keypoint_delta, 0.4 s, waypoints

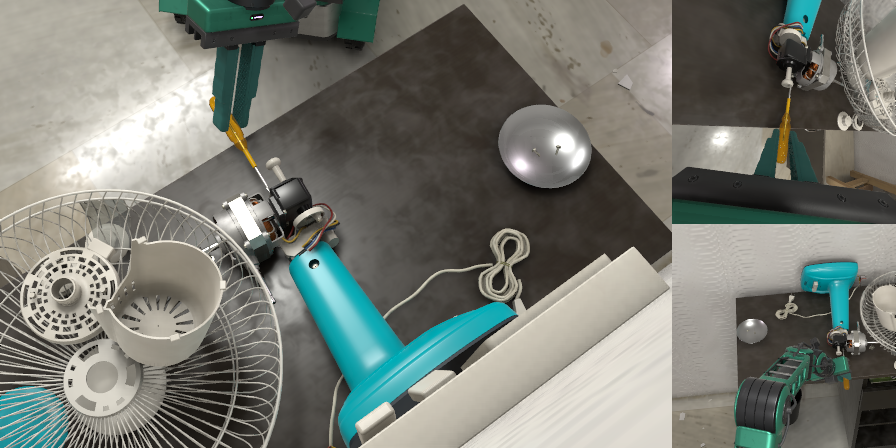R -139 865 466, -21 85 -49, -79 -44 -43, 17. Camera 901, 0 94 35, 100 0 0

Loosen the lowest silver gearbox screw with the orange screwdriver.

R436488465614501563624542567
